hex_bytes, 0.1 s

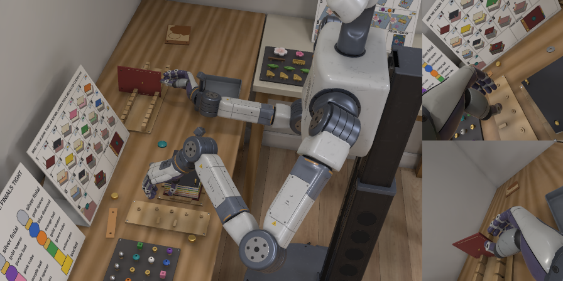R -93 1229 1722, -95 14 27, 27 -2 96, 18, tips 15 31 124, 21 63 125, 4 63 125, -13 64 121, -27 66 109. L -70 1229 1170, 0 100 0, 99 0 -17, 31, tips 15 -24 125, 21 -70 126, 4 -70 126, -12 -70 122, -28 -72 110. Base. Camera 1325, 4 66 75, 100 -6 0

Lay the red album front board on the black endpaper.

80A7F8842800800800D1E800800800800800800800800800800800800800800800800800800800800800AD9800800800800800800800800800800800800800800800800800800
